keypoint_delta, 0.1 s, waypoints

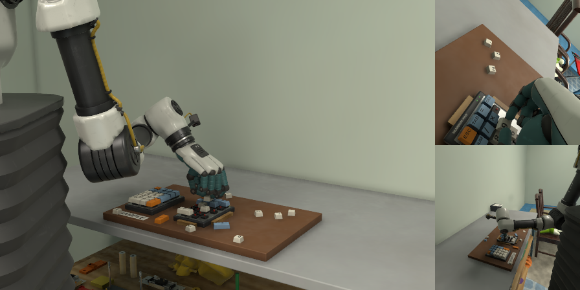R -24 426 1274, 0 100 1, 87 0 -49, 4, tips 18 32 106, 18 58 108, 7 44 73, -10 40 64, -21 39 58. Base. Camera 485, 0 22 97, 100 1 0

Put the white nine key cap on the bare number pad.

R503504493503500496495500499t500500499i500499499m500500500r500500500l499500500 B500500500
